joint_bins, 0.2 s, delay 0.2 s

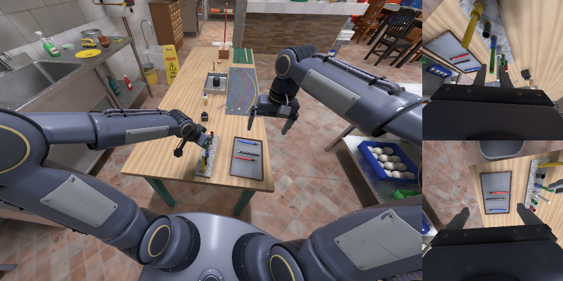R joints -18 18 13 81 -21 91 31, 430 -118 274, 0 0 -100, 0 100 0, 110. L joints -8 7 11 122 -26 31 4, 429 111 147, 43 -25 -87, 50 87 0, 27. Torso joints 430. Camera 48 14 638, 62 11 -77, 18 -98 0

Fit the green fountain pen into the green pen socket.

128 128 128 128 128 128 128 255 127 129 128 128 127 127 129 64 128
